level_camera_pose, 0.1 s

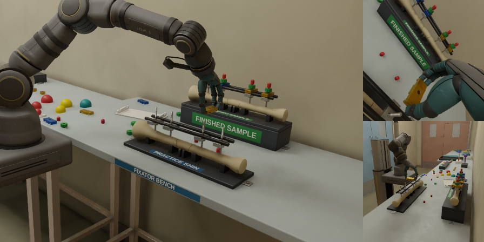R 97 260 945, 9 99 -7, 60 0 80, 48, tips 12 8 105, 20 69 105, 5 69 105. Base. Camera 423, 2 31 95, 100 -7 0
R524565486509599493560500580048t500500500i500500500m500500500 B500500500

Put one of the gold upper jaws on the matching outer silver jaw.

R531565473510599492561500579033t500511499i499494500m500495499
